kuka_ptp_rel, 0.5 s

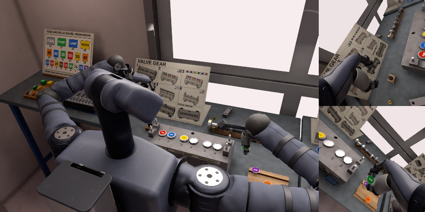R joints 84 82 -74 140 69 -73 51, 414 -267 167, 0 0 -100, 98 17 0, 24, tips 15 27 124, 24 66 126, 6 67 125, -10 43 55, -22 42 51. L joints 87 59 -73 104 89 -68 5, 554 228 202, 0 1 -100, -78 63 0, 40, tips 14 -19 124, 24 -75 125, 6 -74 125, -10 -40 66, -21 -39 60. Torso joints 621. Base. Camera -323 -330 874, 71 39 -58, 43 -90 -8

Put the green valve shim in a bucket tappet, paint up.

R: PTP_REL {A1 9.97, A2 -26.56, A3 -2.55, A4 -2.97, A5 -0.12, A6 -15.08, A7 20.35}
R: GRIP(8.8)
L: PTP_REL {A1 -0.21, A2 -0.08, A3 0.58, A4 0.01, A5 -0.06, A6 -0.40, A7 0.04}
L: GRIP(40.2)
SET_torso({t1 -1.5})
